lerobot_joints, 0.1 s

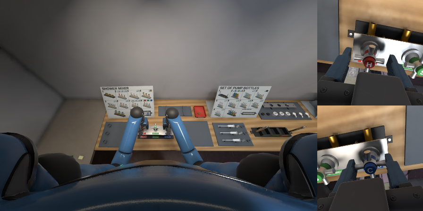R joints -24 -1 111 0 -109 25, 393 -75 128, 0 0 -100, -1 -100 0, 58. L joints -16 -3 114 0 -110 16, 395 125 130, 0 0 -100, -1 -100 0, 72. Torso joints 828. Base. Head 0 57. Camera 100 1 890, 54 0 -84, 0 -100 0
{"right_j1.pos": -24.1, "right_j2.pos": -1.1, "right_j3.pos": 110.9, "right_j4.pos": 0.1, "right_j5.pos": -109.5, "right_j6.pos": 24.5, "right_grip.pos": 61, "left_j1.pos": -16.2, "left_j2.pos": -3.2, "left_j3.pos": 113.6, "left_j4.pos": 0.0, "left_j5.pos": -110.4, "left_j6.pos": 15.8, "left_grip.pos": 77, "t1.pos": 827.6, "forward.pos": 0.0, "left.pos": 0.0, "turn_left.pos": 0.0, "pan.pos": 0.0, "tilt.pos": 57.2}

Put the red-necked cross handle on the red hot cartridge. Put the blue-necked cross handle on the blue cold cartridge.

{"right_j1.pos": -24.3, "right_j2.pos": -0.9, "right_j3.pos": 110.9, "right_j4.pos": -0.3, "right_j5.pos": -109.9, "right_j6.pos": 24.6, "right_grip.pos": 83, "left_j1.pos": -16.1, "left_j2.pos": -3.2, "left_j3.pos": 113.6, "left_j4.pos": 0.1, "left_j5.pos": -110.4, "left_j6.pos": 15.8, "left_grip.pos": 83, "t1.pos": 827.7, "forward.pos": -0.1, "left.pos": -0.1, "turn_left.pos": 0.0, "pan.pos": 0.0, "tilt.pos": 57.1}
